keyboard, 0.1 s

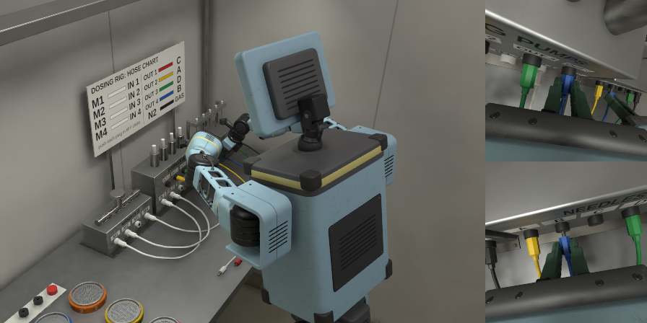R -41 1149 1957, -43 87 25, 47 -2 88, 15. L -135 1105 1801, -24 81 53, 42 -41 81, 15. Base. Camera 1218, 2 51 86, 100 -4 0

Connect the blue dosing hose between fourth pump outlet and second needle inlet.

R> a4 w2 x15 L> d2 r1 x15
